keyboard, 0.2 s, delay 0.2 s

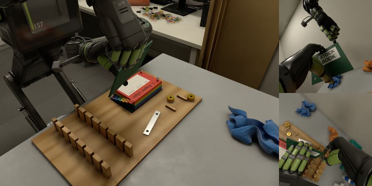R -44 241 403, -28 93 23, 71 36 -61, 7, tips 15 31 125, 16 62 125, 7 44 74, -10 40 65, -22 38 60. L -27 306 470, 77 39 -51, -33 92 21, 96, tips 10 18 120, 22 -107 123, 3 -107 122, -13 -117 115, -28 -114 95. Base. Camera 1314, -1 64 77, 100 1 0

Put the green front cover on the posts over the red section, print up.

R> a39 f13 s9 k5 l5 x1 L> d3 f1 w19 i5 j7 x1
